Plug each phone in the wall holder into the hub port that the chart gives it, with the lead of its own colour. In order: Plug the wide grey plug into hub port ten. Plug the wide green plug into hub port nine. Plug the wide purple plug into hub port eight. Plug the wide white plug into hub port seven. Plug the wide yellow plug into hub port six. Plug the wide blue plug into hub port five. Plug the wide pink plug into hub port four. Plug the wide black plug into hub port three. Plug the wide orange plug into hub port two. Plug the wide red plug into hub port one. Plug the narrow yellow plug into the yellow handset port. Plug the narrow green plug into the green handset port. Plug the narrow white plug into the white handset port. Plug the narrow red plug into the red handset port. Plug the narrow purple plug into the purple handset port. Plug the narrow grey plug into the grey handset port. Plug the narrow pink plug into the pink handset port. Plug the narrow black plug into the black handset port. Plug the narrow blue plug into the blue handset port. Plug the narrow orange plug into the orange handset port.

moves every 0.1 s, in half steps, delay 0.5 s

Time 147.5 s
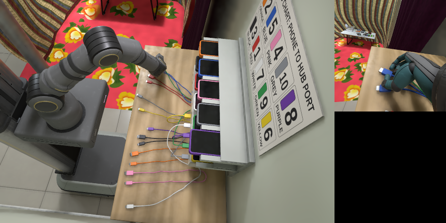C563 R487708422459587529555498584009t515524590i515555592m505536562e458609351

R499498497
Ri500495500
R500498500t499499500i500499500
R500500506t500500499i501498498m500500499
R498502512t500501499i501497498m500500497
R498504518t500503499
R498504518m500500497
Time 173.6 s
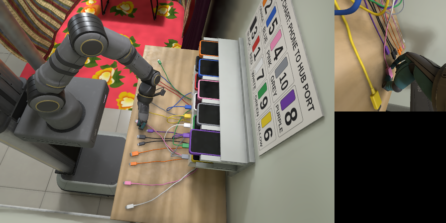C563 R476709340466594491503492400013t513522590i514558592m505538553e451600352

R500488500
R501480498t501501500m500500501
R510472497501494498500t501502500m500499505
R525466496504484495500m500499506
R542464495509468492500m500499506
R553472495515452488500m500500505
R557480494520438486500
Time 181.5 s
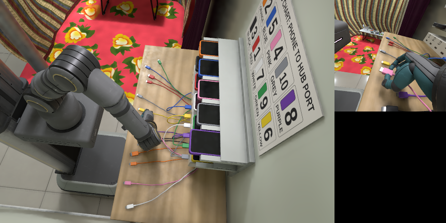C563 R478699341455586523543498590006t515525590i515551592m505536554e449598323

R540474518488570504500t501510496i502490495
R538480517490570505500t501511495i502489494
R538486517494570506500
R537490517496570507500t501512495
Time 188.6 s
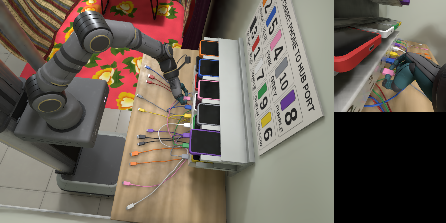C563 R527691361560579489483499401006t514525590i515551592m505537553e452605360

Rt503516492i503484490
R507500498t503518491i504483489
R509500499
R513500500i503482488
R513498498t503519490i504482489
R516498497
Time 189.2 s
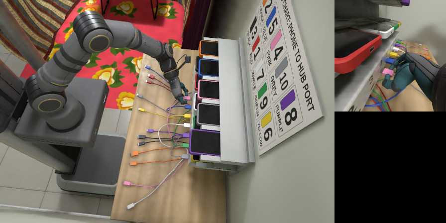C563 R527691361560579489483499401006t515525590i515551592m505537553e452604360

R518500498
R518500498
R515500499
hold
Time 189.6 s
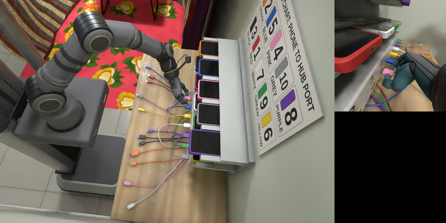C563 R527691361560579489483499401006t515526590i515551592m505537553e452605360

hold
hold
R506500500t502509496i502490495
R502498501t500499500i500499500
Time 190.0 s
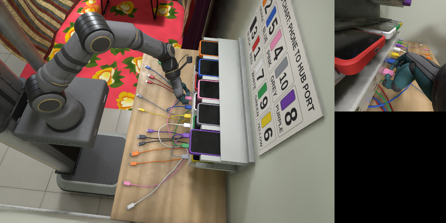C563 R528691361560579489483499401006t514526590i515551592m505537553e452606360

Ri500501500
R502496501t500498500i500502500
R500492500t500497500i500502500
R496488499t500497500i500502500
R490482499t500496500i499506499m500499504
R484478499t500498500m500499506
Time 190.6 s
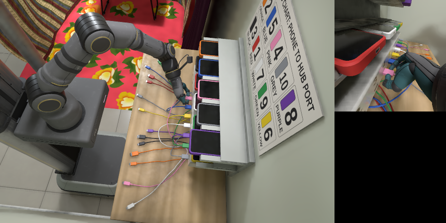C563 R529691361560579489483499401006t514526590i515551592m505537553e452605360

R467470497500494500500i500503499m500499507
R455466495500486500500m500500505
R462470489496466499500m500500504
R479480480494448498500
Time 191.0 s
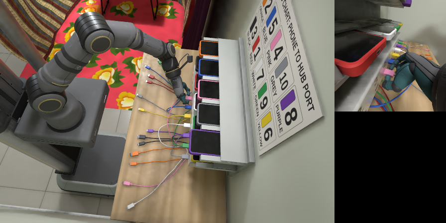C563 R529690361560579489483499401010t514523590i515554593m505537553e452605360

R496492473492434499500t501500500
R502500469492428499500
R502504469494426500500
R497504472494428498500
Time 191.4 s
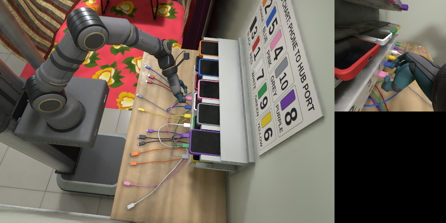C563 R524686361561579491486499401014t513521590i514559592m505536560e448600358

R493504472496434499500
R490502473496440499500
R489502475496446499500
R491502478497450497500
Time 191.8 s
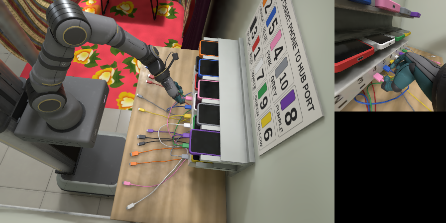C563 R522683359562578508519495402014t514521590i514558592m505536562e440592353

R490502480499452497500
R488500481499454497500
R488500481499454497500
R486498480497454497500
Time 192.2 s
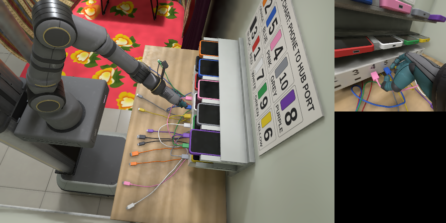C563 R521684355555578529555492417014t514521590i514558592m505536562e435588347

R486500478499452497500
R484498480498452499500
R483500477498450499500
R481500476498448499500
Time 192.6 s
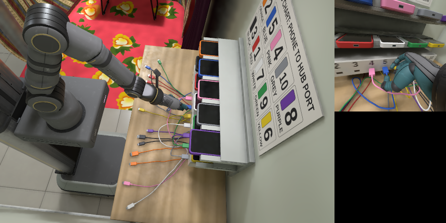C563 R519684352547578542575490435014t514521590i514558592m505536562e434587341

R477500475499444497500
R476498473498440499500
R470498471498434499500
R467500467496428501500
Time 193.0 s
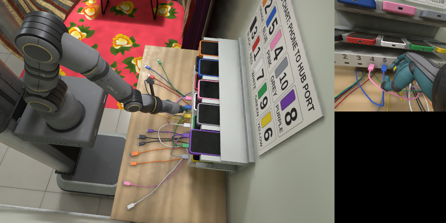C563 R516684349535578552589488457014t514521590i514558592m505536562e434587334

R464500464496424501500e533524473
R462500464496422501500
R460500463495422502500
R458502462493422502500
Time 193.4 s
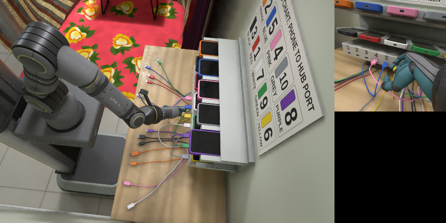C563 R512684345519578559598486486014t514521590i514558592m505536562e435588327

R456504462491422501500
R454506463491422501500
R452510462489422501500
R450516462490422499500
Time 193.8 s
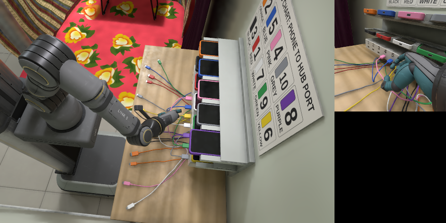C563 R506684340495580560595486527014t514521590i514558592m505536562e439591322

R447526463488422498500
R447538463488424498500
R451558464489432496500
R459574467489442494500
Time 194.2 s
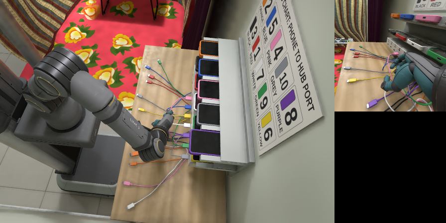C563 R498684334470582549575489565014t514521590i514558592m505536562e445596318

R481576475493462496500
R505564485
R515540494
R511520498
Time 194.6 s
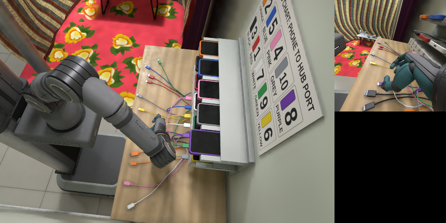C563 R488688327453585526540494591014t514521590i514558592m505536562e450601317

hold
hold
R500500500
hold
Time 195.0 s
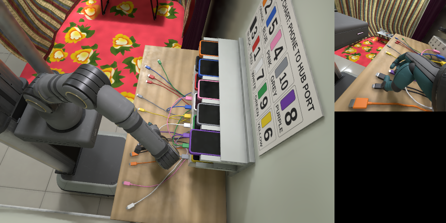C563 R483700322451586510515498599014t514521590i514558592m505536562e456607317

hold
R487502506500508500500t500501500i500499499e490490492
R475508512500516500500t500505499i500495498m500500499
R470516513500522500500t500501500i500499500m500500501
R475522511500524500500t500505499i500495499m500500499
R485524506t500500501i500500501m500500501
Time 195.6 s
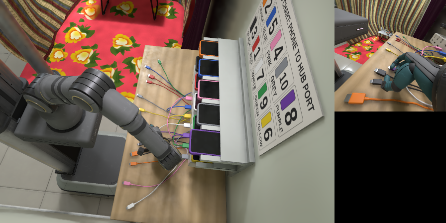C563 R485703321451587509515498599014t514521590i514558592m505536562e457610316

R492522504500510500500t500501500i500497500
R496516501t501505498i501494498m500500498
Rt500499500i500501500m500501500
hold
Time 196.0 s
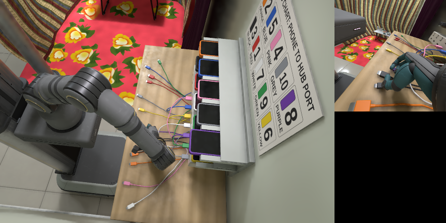C563 R481704323452587513523498597010t514524590i514556591m505536562e455608315

R500500500i499504501
Rt500497501i500502501m500500501
hold
hold
